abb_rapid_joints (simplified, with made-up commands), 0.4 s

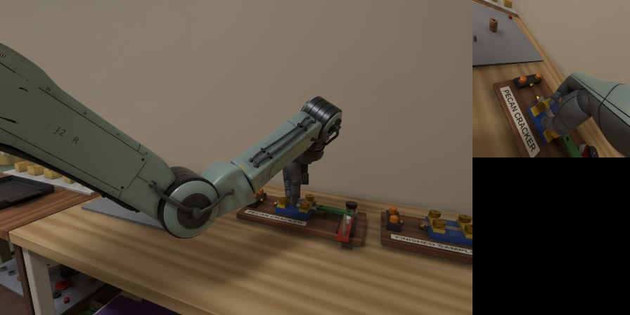R joints 31 42 75 32 -96 -51, 709 -246 70, 0 1 -100, 87 49 0, 15, tips 20 32 148, 21 81 150, 8 53 90, -13 48 80. Torso joints 577. Base. Camera -17 -432 362, 87 43 -24, 44 -90 0
MoveAbsJ [31.3,42.1,75.3,32.0,-96.2,-50.8], v10, fine, tool0;
g_MoveTo 15.4;
Set_thumb [20.1,32.4,148.2];
Set_index [20.6,81.0,150.1];
Set_middle [8.0,52.9,89.9];
Set_ring [-13.3,48.5,79.6];
Set_torso [577.3];
Set_base [0.0,0.0,0.0];

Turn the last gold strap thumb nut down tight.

MoveAbsJ [29.9,36.9,85.1,31.6,-99.3,-47.4], v150, fine, tool0;
g_MoveTo 15.0;
Set_thumb [19.8,32.3,148.8];
Set_index [20.4,79.8,150.2];
Set_middle [7.9,52.8,89.9];
Set_ring [-13.2,48.5,79.4];
Set_base [-0.1,0.0,-0.1];
